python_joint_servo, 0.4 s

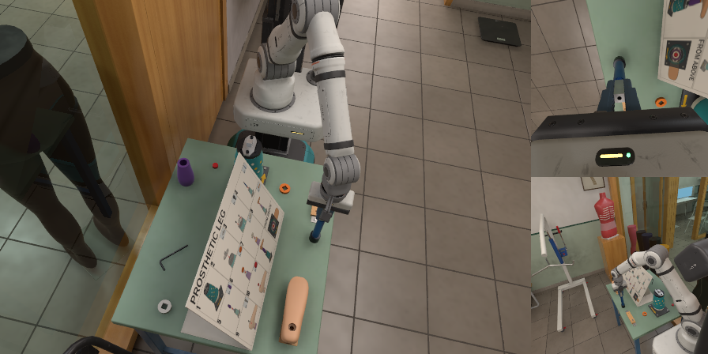R joints -25 29 101 -1 50 29, 545 226 146, 0 -1 -100, -6 -100 1, 14. Torso joints 377. Base. Camera 1109 108 1105, -56 -5 -82, -19 98 6
arm.servo_j([-0.440, 0.508, 1.760, -0.012, 0.876, 0.511])
arm.gripper.move(0.014)
torso.move(0.377)
base.move(0.000, 0.000, 0.000)

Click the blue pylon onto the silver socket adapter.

arm.servo_j([-0.429, 0.452, 1.754, -0.012, 0.937, 0.501])
arm.gripper.move(0.000)
